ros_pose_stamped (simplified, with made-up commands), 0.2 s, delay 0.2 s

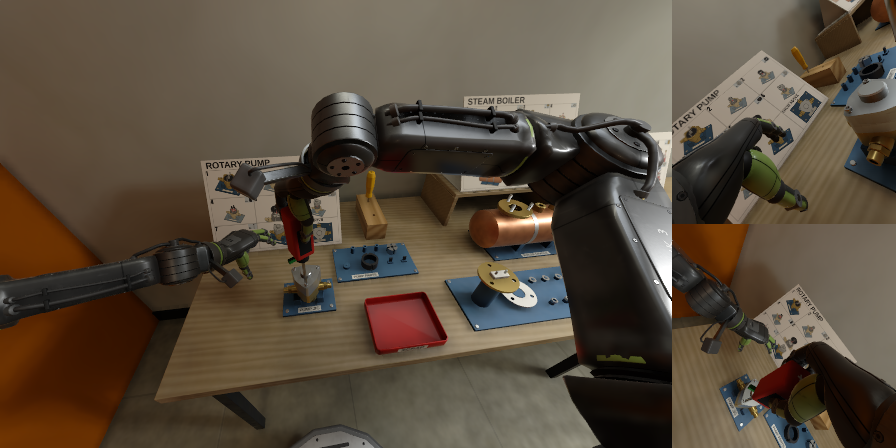R 423 16 286, 2 1 -100, 87 50 2, 35, tips 16 22 124, 22 72 126, 4 72 125, -13 64 121, -28 87 110. L 541 140 90, 29 -19 -94, -79 51 -35, 92, tips 15 7 124, 24 -101 125, 7 -101 125, -10 -40 66, -22 -39 59. Base. Head -8 40. Camera 104 -11 560, 76 -11 -65, -14 -99 0
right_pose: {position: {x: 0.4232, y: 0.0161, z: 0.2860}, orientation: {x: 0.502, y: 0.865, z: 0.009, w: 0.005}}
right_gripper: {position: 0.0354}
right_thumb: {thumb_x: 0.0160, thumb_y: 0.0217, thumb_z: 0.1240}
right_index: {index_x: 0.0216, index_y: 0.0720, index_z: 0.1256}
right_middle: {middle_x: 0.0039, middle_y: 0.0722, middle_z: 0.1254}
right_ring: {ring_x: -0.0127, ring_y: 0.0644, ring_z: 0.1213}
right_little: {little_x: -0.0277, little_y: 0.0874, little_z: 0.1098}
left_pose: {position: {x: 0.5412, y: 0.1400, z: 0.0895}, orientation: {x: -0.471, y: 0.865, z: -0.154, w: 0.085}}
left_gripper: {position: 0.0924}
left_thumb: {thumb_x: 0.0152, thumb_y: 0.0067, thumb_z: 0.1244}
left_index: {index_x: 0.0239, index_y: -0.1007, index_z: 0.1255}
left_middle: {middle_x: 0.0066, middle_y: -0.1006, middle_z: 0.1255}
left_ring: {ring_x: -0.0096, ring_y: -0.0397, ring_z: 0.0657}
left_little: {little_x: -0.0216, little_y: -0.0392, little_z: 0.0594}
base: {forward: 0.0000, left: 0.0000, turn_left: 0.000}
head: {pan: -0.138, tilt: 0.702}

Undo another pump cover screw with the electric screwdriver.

right_pose: {position: {x: 0.4302, y: 0.0113, z: 0.2975}, orientation: {x: 0.501, y: 0.865, z: 0.003, w: 0.003}}
right_gripper: {position: 0.0204}
right_thumb: {thumb_x: 0.0195, thumb_y: 0.0599, thumb_z: 0.1094}
right_index: {index_x: 0.0205, index_y: 0.0484, index_z: 0.1185}
right_middle: {middle_x: 0.0042, middle_y: 0.0585, middle_z: 0.1212}
right_little: {little_x: -0.0274, little_y: 0.0890, little_z: 0.1089}
left_pose: {position: {x: 0.5428, y: 0.1402, z: 0.0885}, orientation: {x: -0.471, y: 0.865, z: -0.154, w: 0.084}}
left_gripper: {position: 0.0921}
left_middle: {middle_x: 0.0066, middle_y: -0.1007, middle_z: 0.1255}
left_little: {little_x: -0.0215, little_y: -0.0395, little_z: 0.0587}
base: {forward: 0.0000, left: -0.0001, turn_left: 0.000}
